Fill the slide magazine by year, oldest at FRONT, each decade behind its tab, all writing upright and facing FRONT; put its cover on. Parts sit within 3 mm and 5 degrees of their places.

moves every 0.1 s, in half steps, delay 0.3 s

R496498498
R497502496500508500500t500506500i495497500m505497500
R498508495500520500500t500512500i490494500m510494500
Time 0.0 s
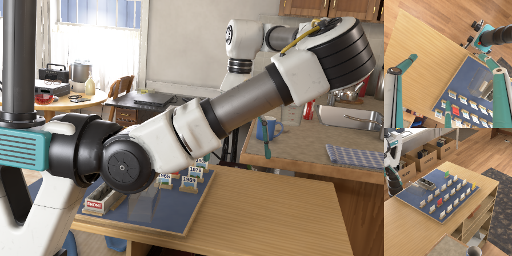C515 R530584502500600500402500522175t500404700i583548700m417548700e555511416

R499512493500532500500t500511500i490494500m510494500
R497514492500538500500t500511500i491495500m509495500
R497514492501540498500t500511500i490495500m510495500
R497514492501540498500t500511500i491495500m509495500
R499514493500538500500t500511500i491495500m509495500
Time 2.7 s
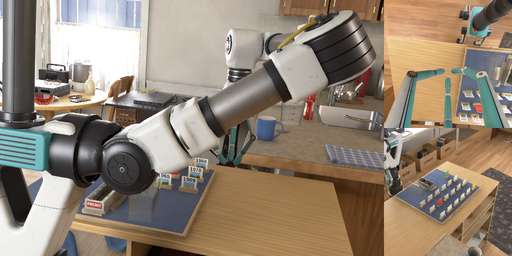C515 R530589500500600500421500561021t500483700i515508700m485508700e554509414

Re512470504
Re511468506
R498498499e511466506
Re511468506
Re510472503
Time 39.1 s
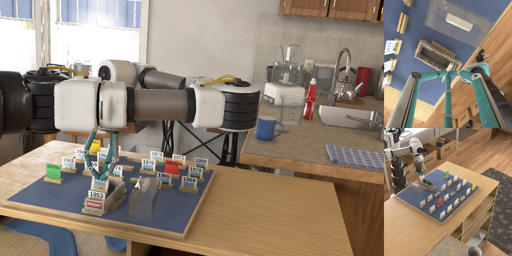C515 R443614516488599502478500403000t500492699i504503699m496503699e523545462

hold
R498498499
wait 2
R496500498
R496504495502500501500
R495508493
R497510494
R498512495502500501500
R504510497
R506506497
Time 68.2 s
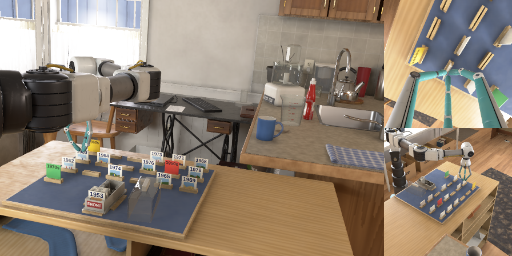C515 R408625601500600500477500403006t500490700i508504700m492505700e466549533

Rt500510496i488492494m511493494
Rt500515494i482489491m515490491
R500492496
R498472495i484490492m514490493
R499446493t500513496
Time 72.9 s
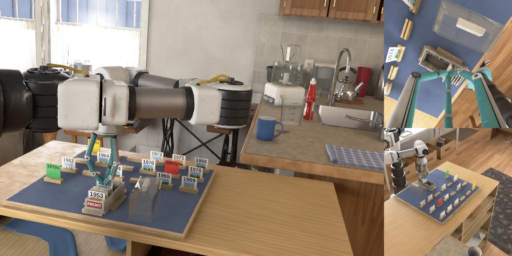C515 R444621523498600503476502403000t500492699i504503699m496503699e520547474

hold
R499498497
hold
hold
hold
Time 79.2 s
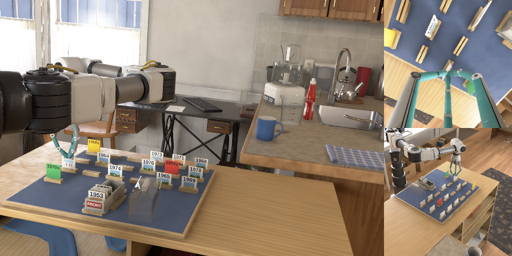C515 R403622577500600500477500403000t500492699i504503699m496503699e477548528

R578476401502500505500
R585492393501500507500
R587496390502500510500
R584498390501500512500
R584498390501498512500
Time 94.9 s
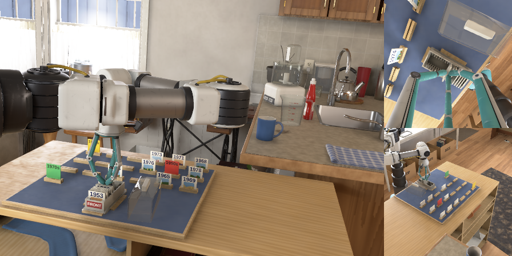C515 R445622527496600502477501403004t500490699i506505699m494505699e520547474

Ri507503501
R499496497i505502501
R499492497i504502501
R500480500
R507460504i500500501
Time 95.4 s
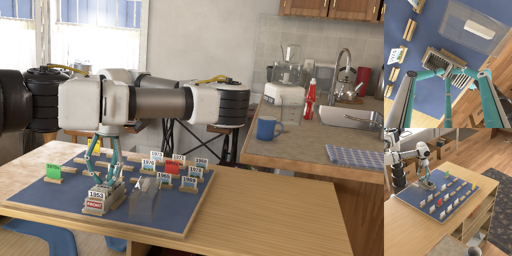C515 R445622527496600502477501403022t500483699i516509699m486509699e520547474

R519446515i497498500
R550450535498500499500i496498500e503504486
R576464558e504504484
R597480573499500497500e503504486
R605490579500500496500e501500494
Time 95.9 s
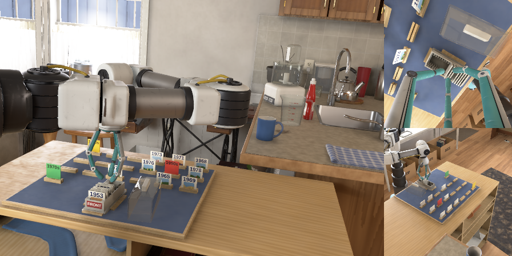C515 R447616529496600502477501403023t500483699i517509700m486509699e520547473

R607494580500500496500e499500502
R607496580500500496500e497500510
R604498581500500496500
R598506576
R580526559
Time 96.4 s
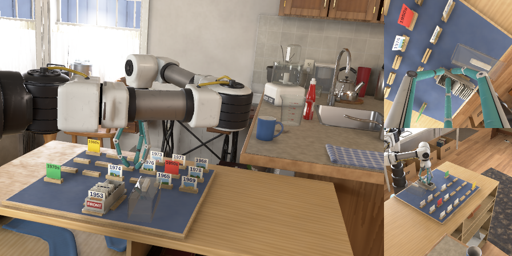C515 R467613544498600500477500403021t500483699i515509700m486509699e520548472

R556544540502500496500
R530550520
R511542508
R502524501
R499512497
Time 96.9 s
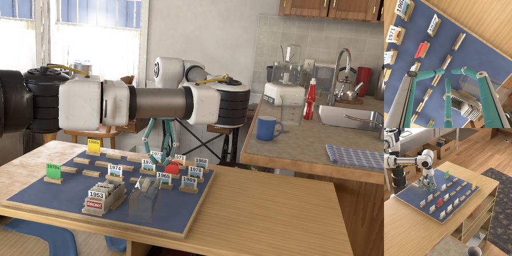C515 R484616558499600499477499403021t500483699i515509700m486509699e520547475

hold
hold
hold
R497506496t500504500i496498500m503498500
R498514495t500505500i495497500m504497500
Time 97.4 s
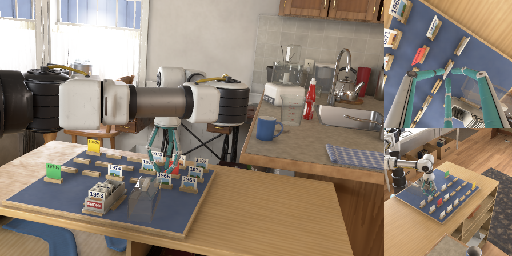C515 R485623559500600500477500403021t500483699i515509700m486509699e519547476

R498518495t500505500i495497500e500506500
R497514496t500505500i495497500m504497500e499506502
Rt500505500i495497500m504498500e500510504
R499502497t500505500i495497500m504498500
R499498497t500500499i499499499m504497500
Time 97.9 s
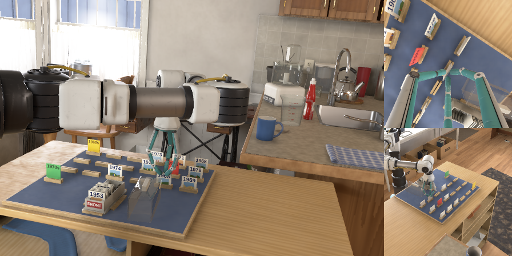C515 R485625559500600500477500403009t500489699i509505700m490506699e519547475

Rt500499500m504497500
Rt500501499i498498499m501499499
R498494499t500508498i491495497m506496497
R499474497t500513496i485491494m512492494
R497448496t500515495i482489492m517490492
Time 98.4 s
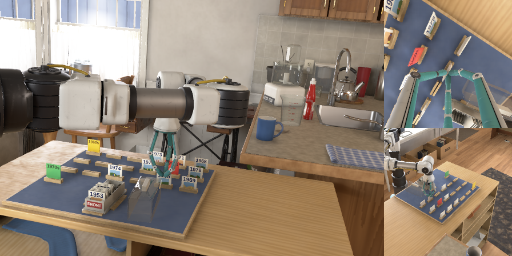C515 R485626559500600500477500403004t500490700i507504699m495504700e519548475

R497412496
R491388491t500514495m516490492
R468390474499498502500
R439412453500498504500e503502490
R412446432500500509500e507512481
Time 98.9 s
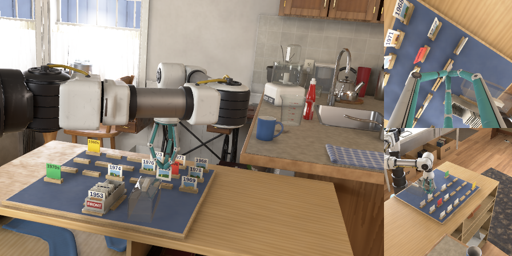C515 R485617559500600501477500403000t500492699i504503699m495503699e520547475

R396474419501500512500
R389490415502500513500
R385498413502500513500
R383500412502500513500e507510479
R389504415501500512500
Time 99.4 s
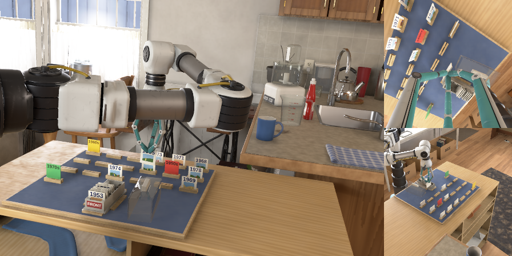C515 R468603546494600502478501402000t500492699i504503699m495503699e521548472

R412526432
R439548453
R466558474
R486552488
R496532495
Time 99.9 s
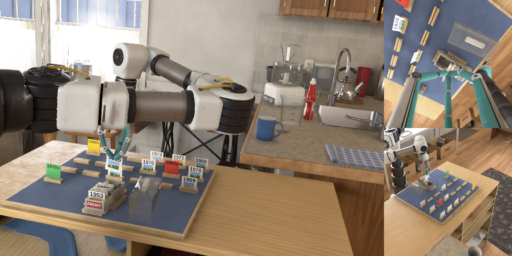C515 R448607530489599503478501403000t500492699i504503699m495503699e521549470

R499518497
hold
hold
hold
hold
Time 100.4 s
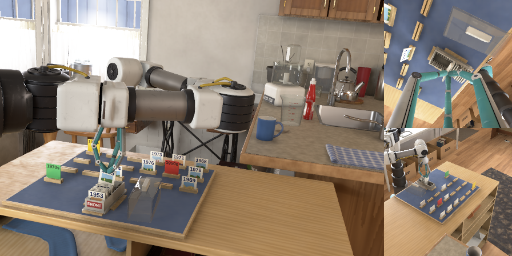C515 R446614529488599503478500403000t500493699i504503699m495503699e521548469

R497500496
R498504495503498499500
R499510493504496497500
R499512493
R500512496e502506492
R502508496e504506488
R506504497e502506488
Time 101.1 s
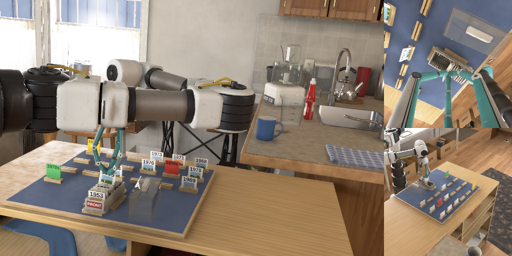C515 R446615529488599503479501402000t500493699i504503699m495503699e522548468

R504502497501500498500e501502494
R499506497500500496500
R494510499499500493500
R491512500498500490500
R491510500497500489500
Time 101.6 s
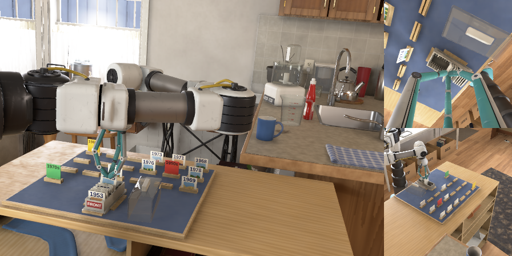C515 R447618528489599504479502402000t500492699i504503699m495503699e522549468

R491510500498500487500
R491510500497500489500
R491512500498500490500
R491510500499500493500
R494508499
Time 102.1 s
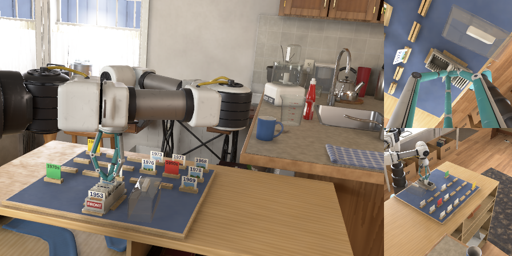C515 R446620529496600503480502402000t500493699i504503699m495503699e520548475

hold
hold
Rt500510496i488492494m512493494
Rt500503499i496497499m504497499
Rt500499500i501500500m499500500
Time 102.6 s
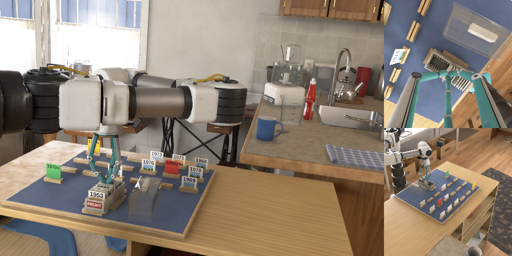C515 R445622529500600502480502402000t500492699i504503699m495503699e519547478

Rt500499500i501501500m499501500
Rt500499500i502501500m498501500
Rt500499499i502501500m498501500
Rt500495499i507504500m494503500
Rt500492500i511505501m491505501
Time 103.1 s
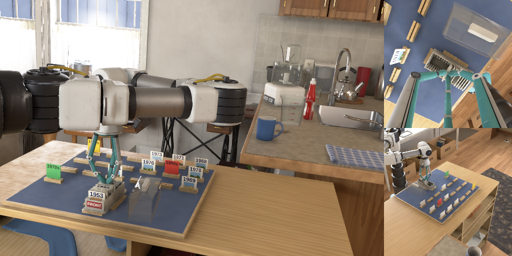C515 R445622529500600502480502402003t500490700i505504699m494504699e519547478

Rt500495501i512505501m490505501
Ri510504501m491505501
R499498497i507503501
R499492497
R499484497i503501502m497501502
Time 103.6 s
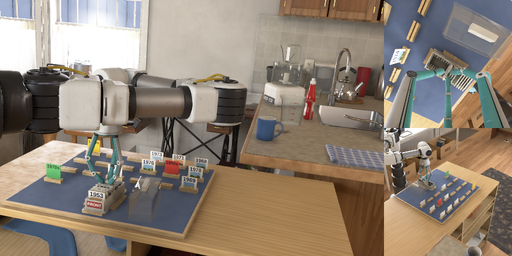C515 R445622529500600502480502402021t500482700i515508699m486508699e519547478

R504462502i501500501m500499501
R513444514i496498500m504498500
R541444539i495498499m504498499
R568460565e504508488
R589478585498502499500
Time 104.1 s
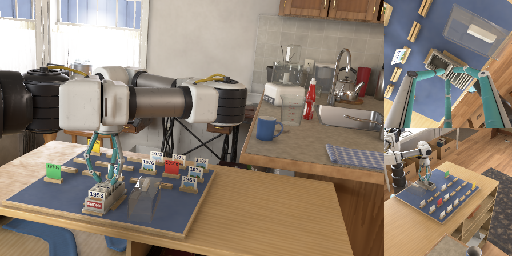C515 R445620529500600502480502402028t500483700i520511700m481511700e519547478

R598490594
R600494597
R600496597
R601496596e492502525
R600498595
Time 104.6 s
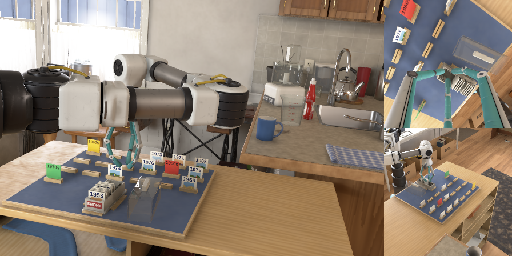C515 R461613544500600501479501402022t500483700i515509699m485509699e519547477

R599498596501502498500
R599496596
R600496597
R601496596
R601496596
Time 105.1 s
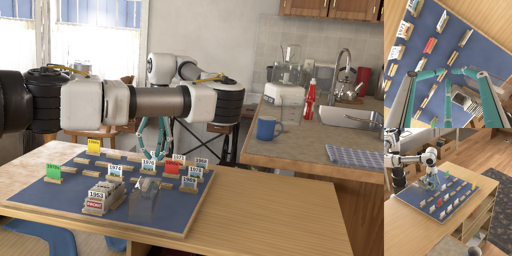C515 R482613565500600500478500402022t500483700i515509699m485509699e516547484

R600496595501500498500
R599496596
R594502592
R578522575
R557540555
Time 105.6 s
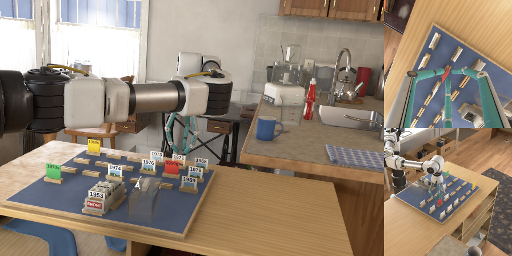C515 R501613584499600499478499402022t500483700i515509699m485509699e510546495

R533550528
R514544512
R504530502
R499514497
hold
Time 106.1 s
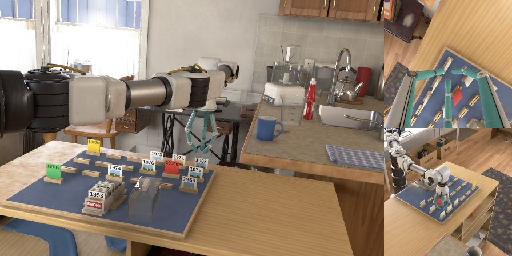C515 R516619600500600499478499402022t500483700i515509699m485509699e497547512

hold
hold
R497506492500502500500t500503500i498499500m502499500
R497514489502502501500t500506500i496498500m504498500
R497516489t500506500i496498500m504498500
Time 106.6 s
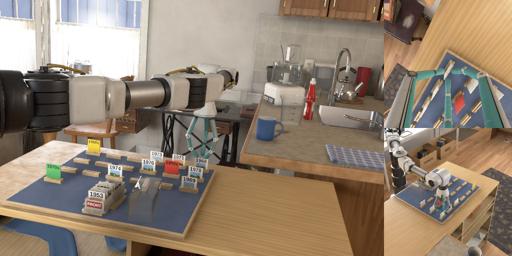C515 R517623601501600500478500402022t500483700i515509699m485509699e497548512

R497512492t500506500i496498500m504498500
R497506494t500506500i496498500m504498500
Rt500506500i496498500m504498500
R498498495t500501499i496497500m504497500
Rt500500499i501499500m504497500
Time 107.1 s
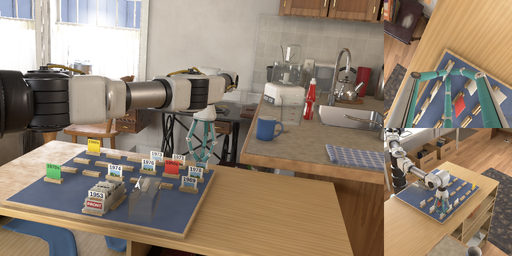C515 R516626600500600500477500403009t500491700i510506699m490506699e498548511

Rm504496500
R498492495t500503499i497497499m502498499
R498472495t500509497i489493496m508494496
R498446495t500514495i484490494m513491493
R497410494t500516494i485490493m515489492
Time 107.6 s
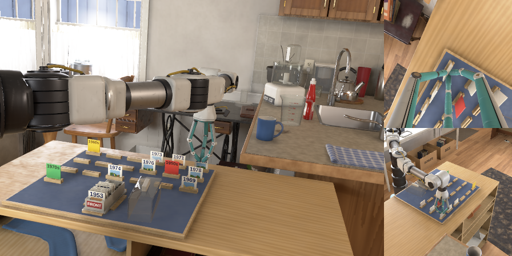C515 R516626600500600500477500403004t500491700i508505700m494504700e498548510

R490386488t500515494i487490493
R467390467
R442412443t500514495m514489493
R419446417
R404474403499500502500e558510422
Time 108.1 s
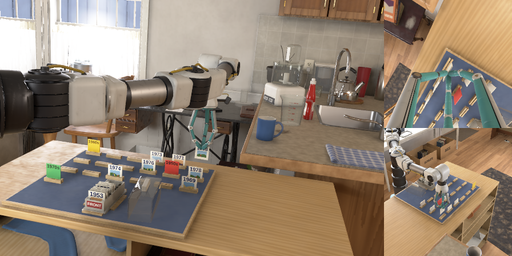C515 R515609599500600501477501403000t500493699i504504699m496504699e500545509

R397490395499500506500
R393498393500500509500i488489494m513488493
R393500393499500511500
R393500393499500511500
R393500395499500511500
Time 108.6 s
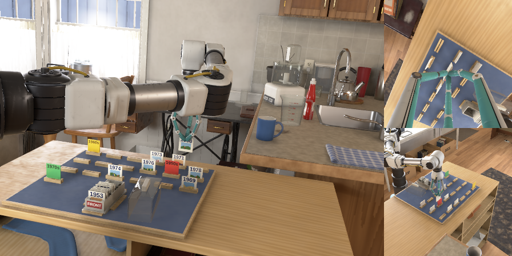C515 R497603581499600502477502403000t500493699i504504699m496504699e512546491

R393500393501500512500
R393500393501500512500i489488494m513488493
R393498393501500512500
R393498395499500511500
R393500395m512487493
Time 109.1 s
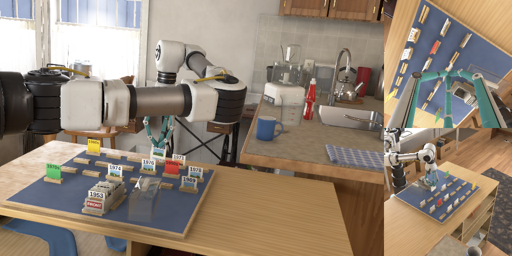C515 R477603561494600503477502403000t500493699i505504699m496504699e518546480

R393500395
R397504399498500504500
R417526421
R443550445
R471560469e502552496
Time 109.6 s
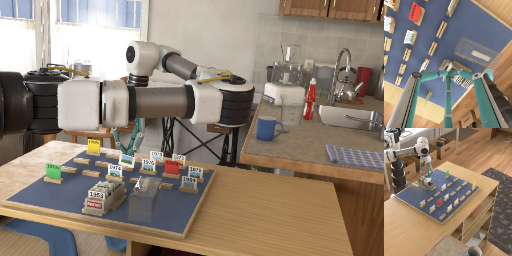C515 R454603537489599504477501403000t500493699i505503699m496503699e521544470

R487552486t500515494i490488494m511487493
R494534495e502552496
R497520496499500502500e499524497
hold
R499500497
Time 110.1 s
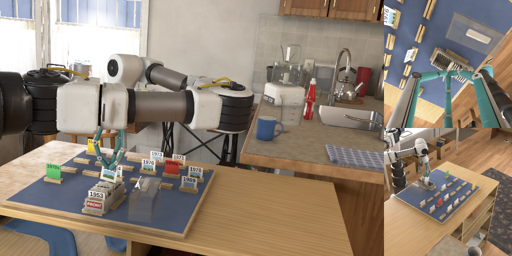C515 R446613531488599503477500403000t500492699i505503699m496503699e521550470

hold
Ri491488495
hold
hold
R496500498503500499500
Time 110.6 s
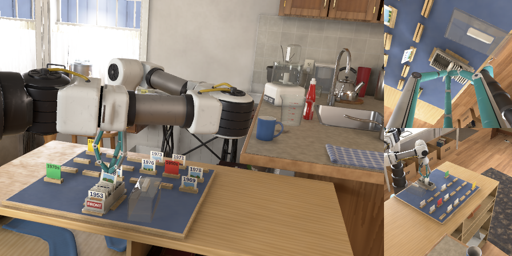C515 R446615530488599503477500403000t500492699i505503699m496503699e521551470

R496504495504500497500i492488495m510487494
R494508495506500497500
R496512495
R499512497504502497500
R504508497
R506504497
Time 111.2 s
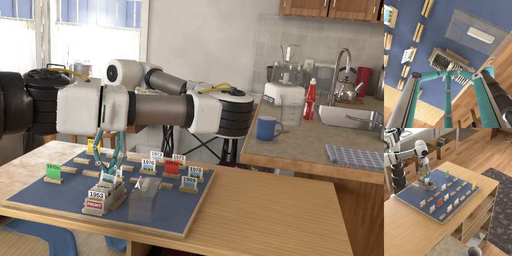C515 R446616530489599505477502403000t500492699i505502699m496503699e521551469

R502504496499500497500
R499506497498500495500
R494510499498500490500
R491512500498500490500
R489512499498500487500
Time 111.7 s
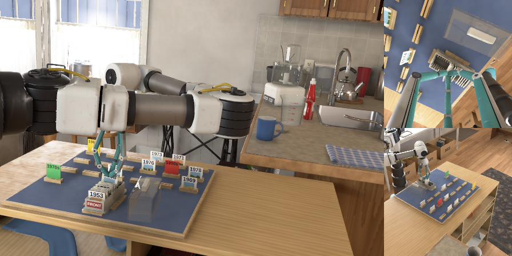C515 R447618530490599506476503403000t500492699i505502699m496503699e521551469

R489510499497500489500t499516493i493488495m509487494
R490510502498500490500
R491510500498500490500
R494510499
hold
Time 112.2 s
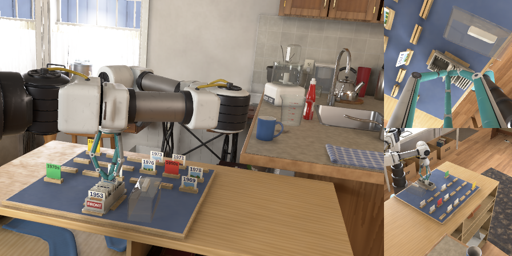C515 R446621530498600504476503403000t500492699i505502699m496502699e519550476

R496502498
hold
hold
Rt500509497i496493498m505493497
Rt500501500i500499500m500499500
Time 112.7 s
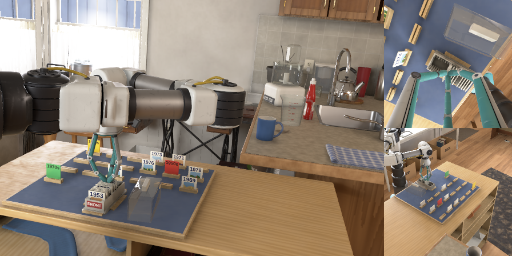C515 R445622531502600503476504403000t500492699i505502698m496502698e518549479

Rt500499500i501500500m499500500
Rt500499500i502501500m499501500
Rt500499499i502501500m498501500
Rt500498499i503501500m497501500
Rt500493500i508505501m491505501
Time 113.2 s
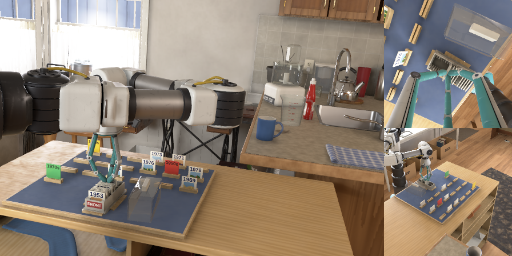C515 R445622531502600503476504403004t500489700i506503699m495503698e518549479

Ri509506501m489506501
Rt500498500i509506501m490506501
Ri507504501m492504501
R499496497t500501500i505503501
R499490497i503502501
R503476499m498501501
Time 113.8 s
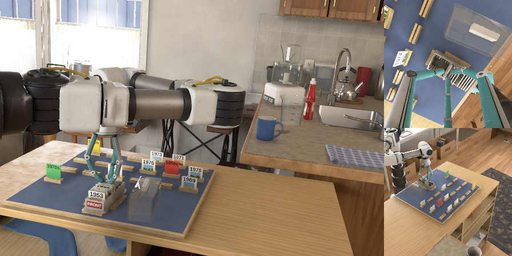C515 R445622531502600503476504403021t500482699i515508699m486508699e518549479

R509454500i499500500m502499500
R531442509i497498500m504498500
R568450524i496498500m504498500e515510458
R601466536498498499500e521514443
R624484544497498501500e518514439
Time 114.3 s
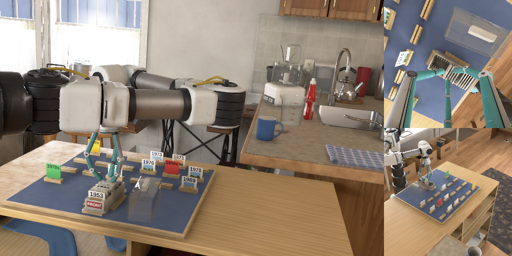C515 R446619531502600503476504403027t500483699i519511700m481510700e518549479

R630492545e515508445
R632498546497500501500e512504455
R632498546e508502468
R631498548498498499500e504502479
R631498548e503500490
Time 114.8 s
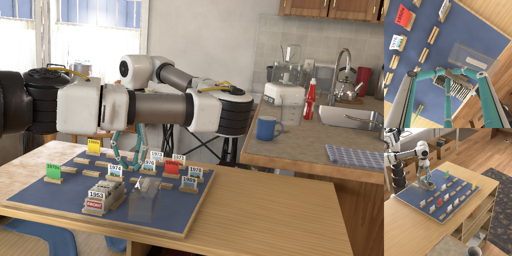C515 R465613538501600502477502403021t500483699i515509700m485508700e521551469

R629498547498498499500e499500502
R617508543
R595530534
R565546522
R533550510
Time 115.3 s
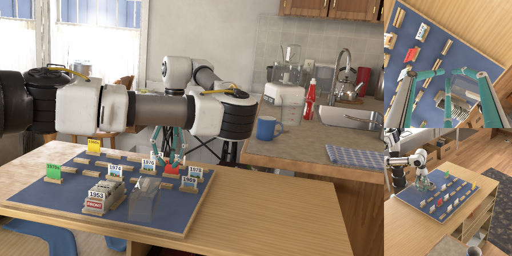C515 R495613550500600500478500402021t500483699i515509700m485508700e522551465

R512538504
R500524500
hold
R499502497
hold
